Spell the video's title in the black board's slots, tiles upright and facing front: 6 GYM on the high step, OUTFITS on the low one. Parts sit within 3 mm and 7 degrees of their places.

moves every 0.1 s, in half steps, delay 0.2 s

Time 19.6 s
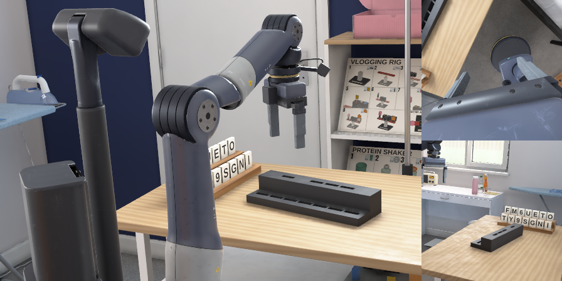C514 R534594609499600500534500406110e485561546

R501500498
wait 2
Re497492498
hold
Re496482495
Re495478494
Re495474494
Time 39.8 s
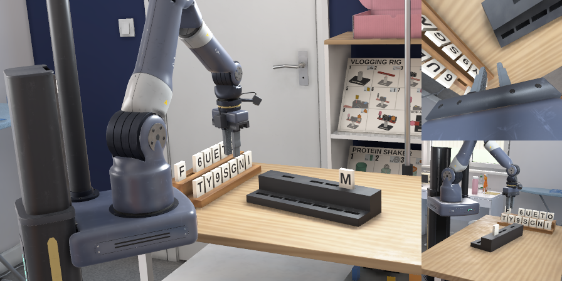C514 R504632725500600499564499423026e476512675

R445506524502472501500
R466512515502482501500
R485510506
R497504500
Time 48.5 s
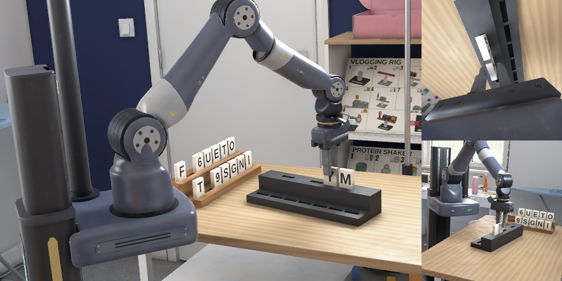C514 R572640697500600501433500426026e513530666

R461476536499472502500
R443490557500458500500
R429496569500448500500
R420498578500440500500
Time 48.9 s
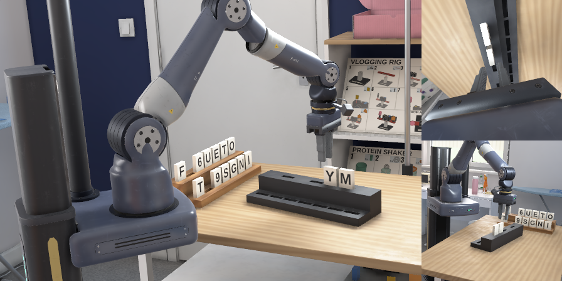C514 R567632701499600500442500418026e507525667

R416500582500436500500
R415498584502436501500
R416498582500436503500
R419498579499438502500
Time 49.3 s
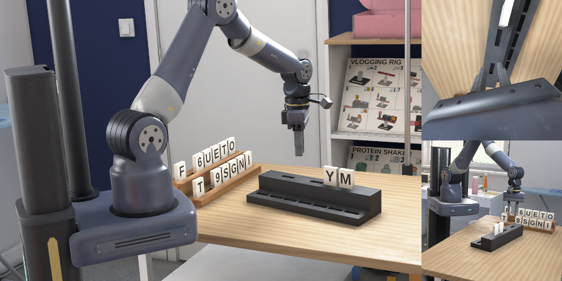C514 R551632718500600500481500402026e499523674

R418498581500438500500
R416498582502438501500
R418498581502438501500
R420500580500440500500
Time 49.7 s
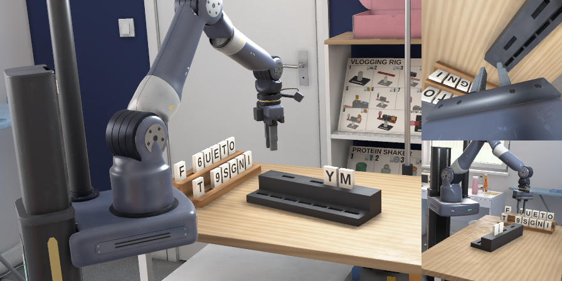C514 R533632736499600499529499404026e491524683

R422500579500440500500
R433500567502448501500
R445500551502458501500
R462506534502472501500
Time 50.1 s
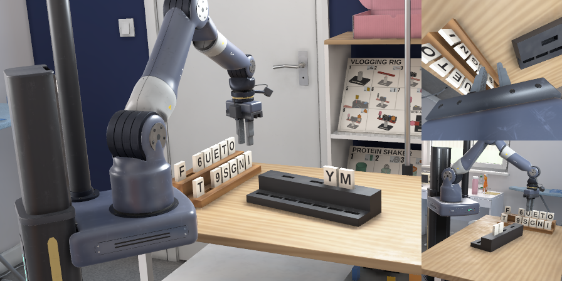C514 R516632754500600498569499428026e483527693

R477512521500484500500
R491510508500492500500
R496502502
hold
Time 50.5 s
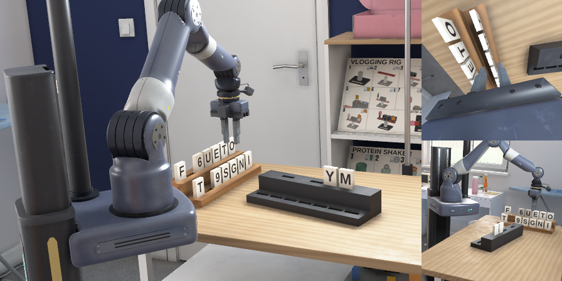C514 R507633763500600498584499445026e479530698

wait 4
R502498497
hold
hold
hold
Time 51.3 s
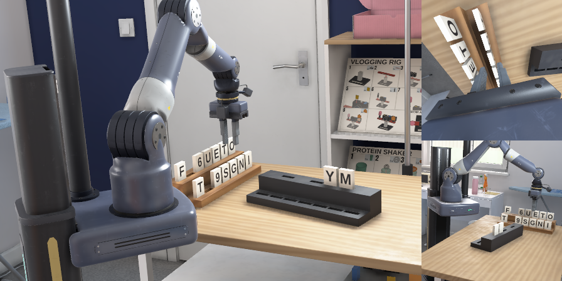C514 R507634763500600499585500447026e479530698

R498510499
R498524499
R498546499502500501500
R498562499
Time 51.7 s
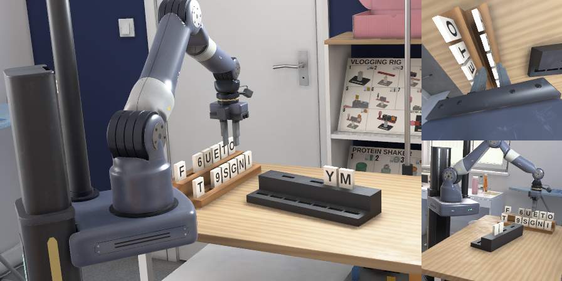C514 R507636763500600499585500447026e479531699

R500566497
R498558496
R498542496
R498524499500502500474
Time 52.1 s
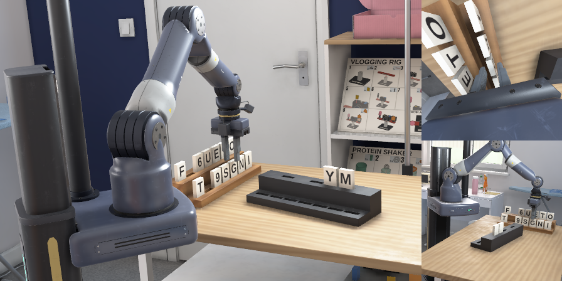C514 R507649764499600499584500447026e481536703

R500510500
hold
R500500497
hold
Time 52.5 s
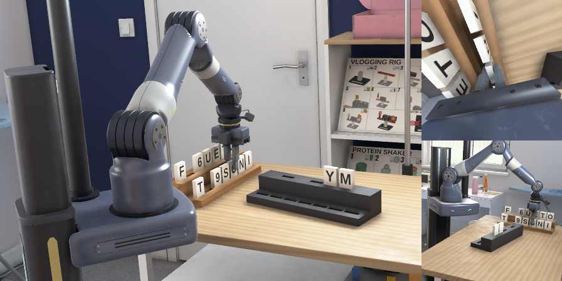C514 R507654764499600499584500446012e482540705

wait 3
R500488497
R500472497
R500446497
R500426497
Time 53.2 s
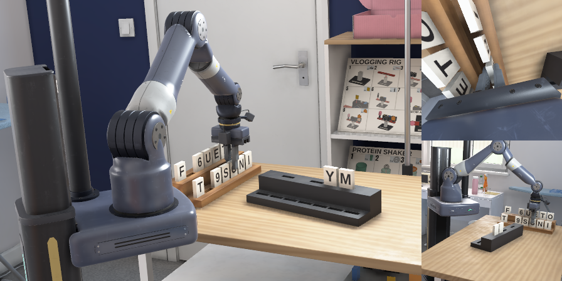C514 R507653764499600499584501446012e482539705

R504418495501502498500
R510424490500508500500
R523448472500522500500
R541472455500536500500
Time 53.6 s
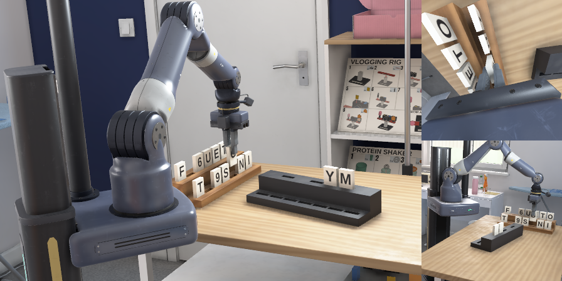C514 R507639763500600500584500445012e480532700

R559486437500550500500
R572494424500562500500
R578498416500570500500
R580498412500572500500
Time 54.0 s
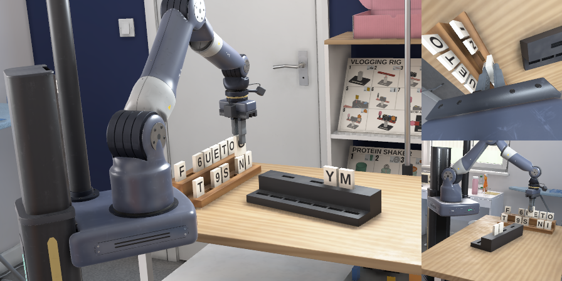C514 R515632755499600500567500426012e483526692

R582498414500570500500
R580498415500570500500
R579498414498570499500
R579498414498570499500
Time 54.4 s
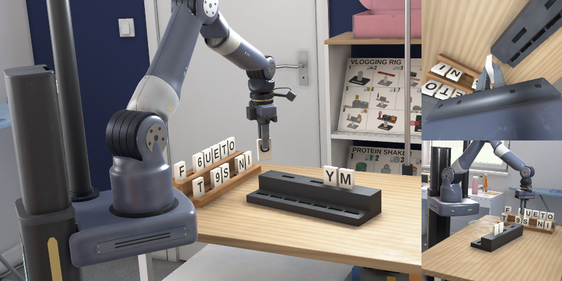C514 R533631736499600500520501402012e491523683

R579500414500570497500
R575500419501566498500
R565508429500556500500
R553516442498546499500
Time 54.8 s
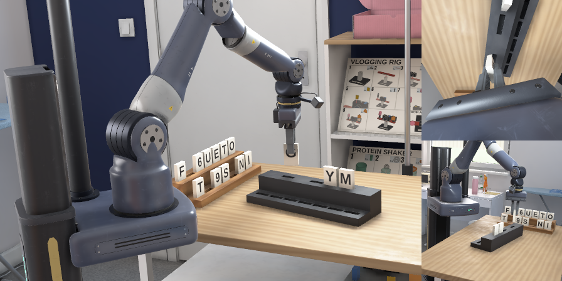C514 R550632718499600500467500406012e499523674

R535520459498532499500
R521518475500520500500
R508512489
hold
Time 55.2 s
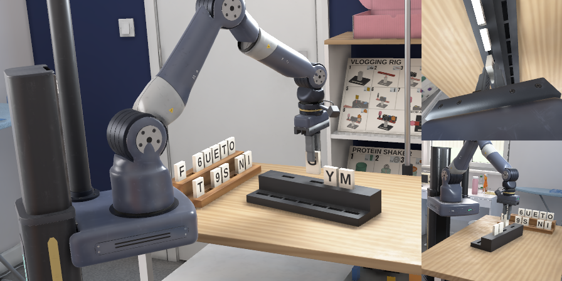C514 R562635706499600500436500423012e506525669

hold
R498498499
hold
hold
hold
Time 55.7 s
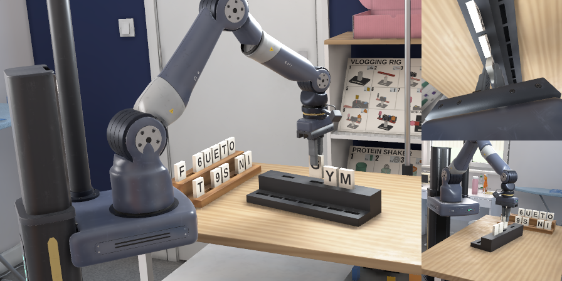C514 R563636705499600500434500425012e507526669

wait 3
R497502500500502500500
R497506500
R497508500
R497508498
R497508498
R500508497
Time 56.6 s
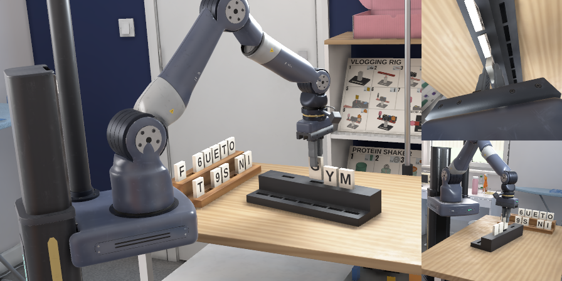C514 R563638705499600500433499426012e507527670

R500508497
R500508497
R498508499
R498510499
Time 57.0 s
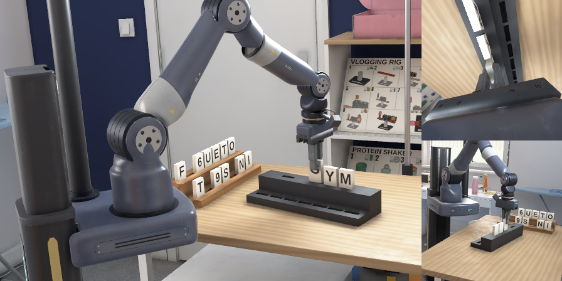C514 R563640705499600500433500426012e508528670

R498510499
R498510499
R498506499
hold
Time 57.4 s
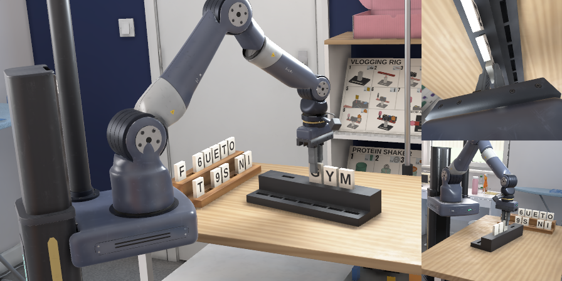C514 R563642705499600500433499426012e509529671

hold
R498500499500500500515
hold
R498498499
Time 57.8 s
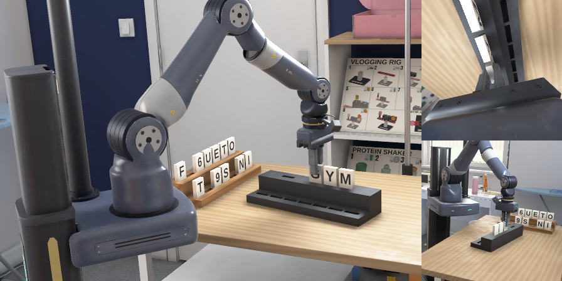C514 R563643705499600500433500426012e509529671

hold
hold
hold
R500486497
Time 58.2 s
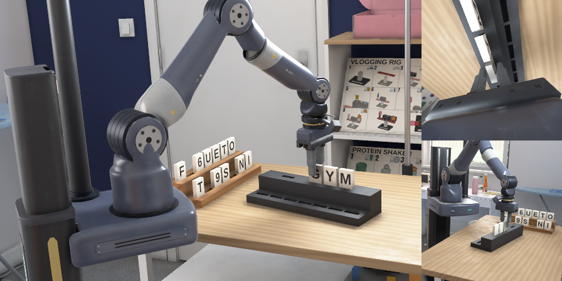C514 R563643705499600500433499426027e509529671

R498472499
R496454499
R490444503500496500500
R473454513501484498500
R452472524500472500500
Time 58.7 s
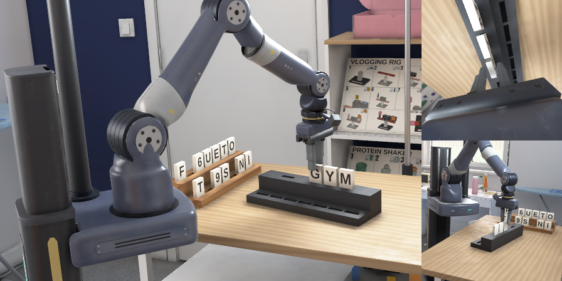C514 R563638705499600500433499426027e507527670

R429490539500458500500
R411496549502446501500
R401498553502440501500
R398498554500438500500
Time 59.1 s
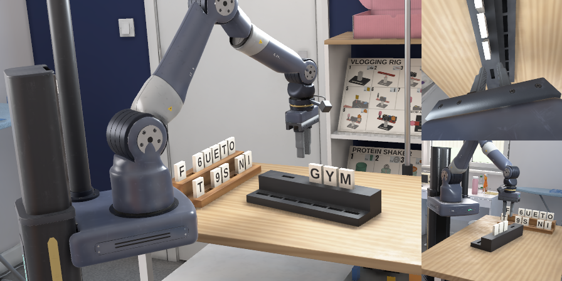C514 R553631710500600500449500414027e500521670

R396498557499436502500
R397498555499438502500
R396498557502438501500
R397500555502438501500
